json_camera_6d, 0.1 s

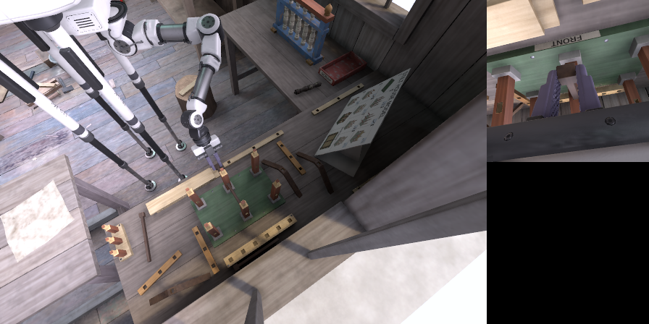R -114 14 943, 33 76 55, 85 -50 18, 21. Base. Camera 956, -6 -43 -90
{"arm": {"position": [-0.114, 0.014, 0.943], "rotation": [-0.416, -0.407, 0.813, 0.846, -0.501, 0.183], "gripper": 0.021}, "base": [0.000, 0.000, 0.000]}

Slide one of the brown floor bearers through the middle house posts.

{"arm": {"position": [-0.112, 0.019, 0.940], "rotation": [-0.416, -0.407, 0.813, 0.846, -0.500, 0.183], "gripper": 0.000}, "base": [0.000, 0.000, 0.000]}
